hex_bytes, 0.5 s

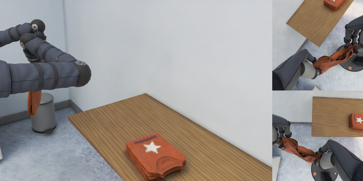R -459 480 1078, -57 79 21, 82 53 22, 3, tips 14 33 126, 22 51 126, 6 52 127, -12 47 122, -28 49 109. L -492 478 1209, -47 83 -29, -82 -54 -20, 2, tips 16 -33 126, 21 -50 126, 8 -50 127, -12 -47 122, -28 -49 109. Base. Camera 769, 2 43 90, 100 -6 0

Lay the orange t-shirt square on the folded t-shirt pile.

800800800800800800FFF8008008008008008008008008008008008008008008007FB8027FF800800800FFF800800800800800800800800800800800800800800800D0683F93E
